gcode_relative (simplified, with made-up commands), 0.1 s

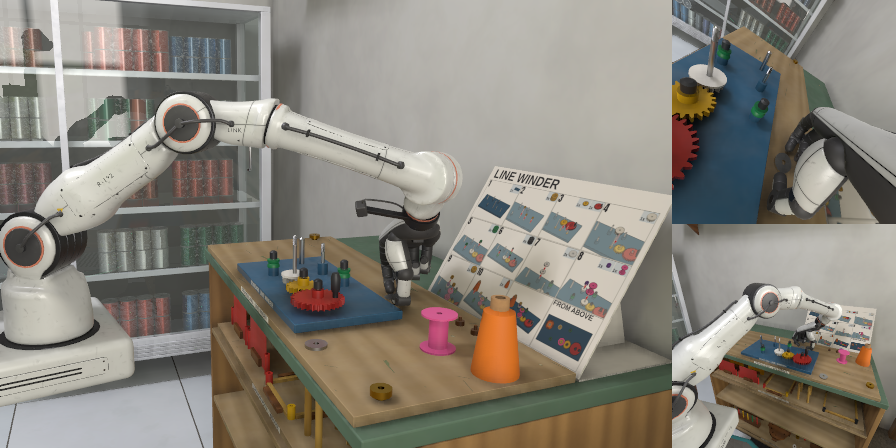R 629 -312 13, 0 0 -100, 45 89 0, 25, tips 24 34 154, 24 99 156, 9 62 105, -14 57 94, -31 56 85. Base. Camera -91 -1173 389, 55 81 -20, 83 -56 2

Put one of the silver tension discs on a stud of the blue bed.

G91 G1 X0.0 Y0.3 Z-2.2 A0.0 B0.0 C0.0 S25.7
M100 (index) 0.3 0.9 0.3
